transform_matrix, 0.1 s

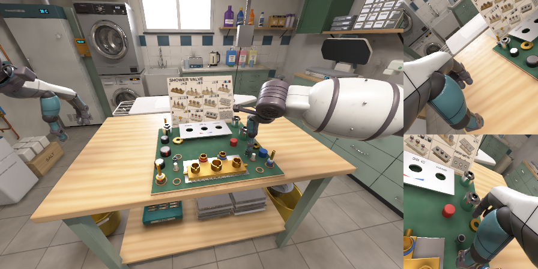R 728 -313 106, 1 1 -100, 91 -41 0, 63, tips 22 1 154, 21 114 155, 9 55 93. L 722 318 235, 1 0 -100, -98 18 -1, 75, tips 21 -11 154, 30 -105 155, 6 -106 154. Base. Head -10 33. Camera 240 -15 478, 83 -14 -55, -17 -99 0
right matrix: 0.411 0.912 0.008 0.728 0.912 -0.411 0.009 -0.313 0.012 0.003 -1.000 0.106; gripper: 0.063; thumb: 0.022 0.001 0.154; index: 0.021 0.114 0.155; middle: 0.009 0.055 0.093
left matrix: -0.177 -0.984 0.005 0.722 -0.984 0.177 -0.005 0.318 0.004 -0.006 -1.000 0.235; gripper: 0.075; thumb: 0.021 -0.011 0.154; index: 0.030 -0.105 0.155; middle: 0.006 -0.106 0.154
base: 0.000 0.000 0.000
head: -0.173 0.577

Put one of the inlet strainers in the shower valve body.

right matrix: 0.480 0.877 0.007 0.728 0.877 -0.480 0.004 -0.315 0.007 0.004 -1.000 0.089; gripper: 0.050; thumb: 0.022 0.011 0.154; index: 0.021 0.103 0.155; middle: 0.009 0.054 0.093
left matrix: -0.177 -0.984 0.006 0.721 -0.984 0.177 -0.005 0.318 0.004 -0.006 -1.000 0.236; thumb: 0.022 -0.010 0.154; index: 0.030 -0.106 0.155
head: -0.173 0.579
